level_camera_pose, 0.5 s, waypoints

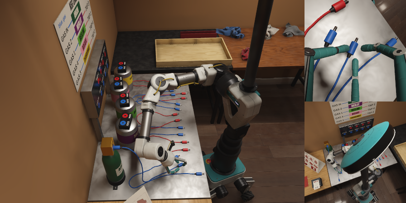R 129 1154 651, 48 85 22, 42 0 -91, 28, tips 0 -21 199, 18 10 198, -18 10 198. Base. Camera 1181, -2 70 71, 100 2 0
R532789413548585522542500409028t500500500i500500500m500500500 B500500500

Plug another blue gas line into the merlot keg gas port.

R532792413548585523543500410036t500497501i502502501m494503503 B500501500
